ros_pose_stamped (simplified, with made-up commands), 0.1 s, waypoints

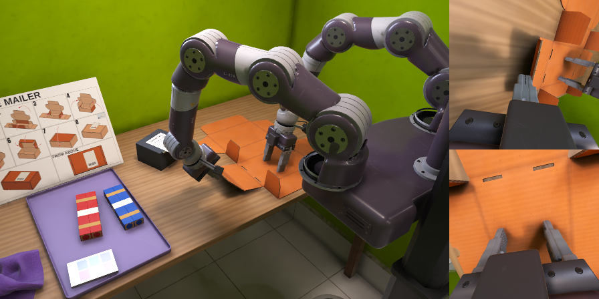R 440 2 17, 0 21 -98, 100 1 0, 64. L 437 237 65, 15 -61 -78, 3 -79 62, 0. Base. Camera -356 729 790, 69 -46 -56, -54 -84 2
right_pose: {position: {x: 0.4404, y: 0.0019, z: 0.0173}, orientation: {x: -0.699, y: -0.708, z: -0.074, w: 0.075}}
right_gripper: {position: 0.0638}
left_pose: {position: {x: 0.4369, y: 0.2365, z: 0.0654}, orientation: {x: 0.942, y: 0.038, z: 0.069, w: 0.325}}
left_gripper: {position: 0.0000}
base: {forward: 0.0000, left: 0.0000, turn_left: 0.000}

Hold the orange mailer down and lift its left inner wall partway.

right_pose: {position: {x: 0.4395, y: 0.0020, z: 0.0099}, orientation: {x: -0.702, y: -0.703, z: -0.075, w: 0.080}}
left_pose: {position: {x: 0.4377, y: 0.2168, z: 0.0882}, orientation: {x: 0.938, y: 0.041, z: 0.072, w: 0.336}}
left_gripper: {position: 0.0050}
base: {forward: 0.0001, left: -0.0001, turn_left: 0.000}
